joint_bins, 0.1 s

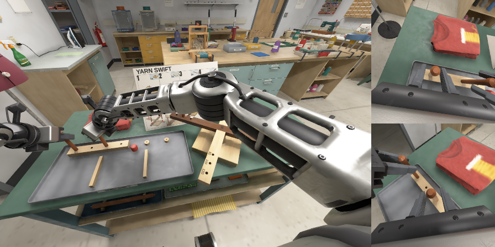R joints 89 -15 -108 57 -96 34 22, 520 247 102, 36 57 -74, 85 -53 0, 36. L joints 47 72 -53 106 -124 56 35, 525 367 102, 63 -2 -78, -4 -100 0, 36. Torso joints 404. Base. Head -13 43. Camera 121 -18 463, 72 -16 -68, -22 -98 0

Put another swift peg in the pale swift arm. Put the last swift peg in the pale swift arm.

127 127 128 127 127 128 128 83 127 128 128 127 127 127 128 82 128 128 128 128 128 128
